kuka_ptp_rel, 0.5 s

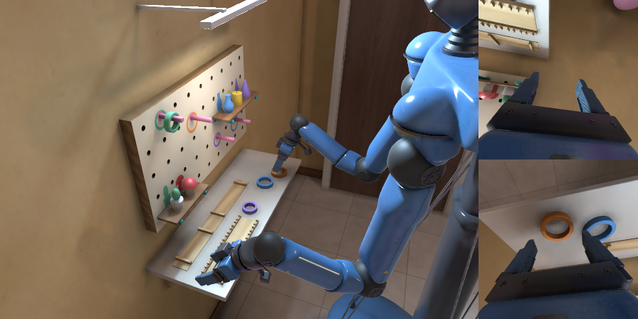R joints 15 12 104 5 -97 -13, 558 -320 58, 35 0 -94, 1 100 0, 89. L joints 35 3 127 26 -86 -26, 516 398 178, 76 0 -64, 0 100 0, 73. Torso joints 643. Base. Camera 143 951 949, 36 -76 -54, -91 -41 -5

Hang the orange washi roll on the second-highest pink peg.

R: PTP_REL {A1 0.09, A2 -1.32, A3 -3.31, A4 0.01, A5 4.60, A6 -0.48}
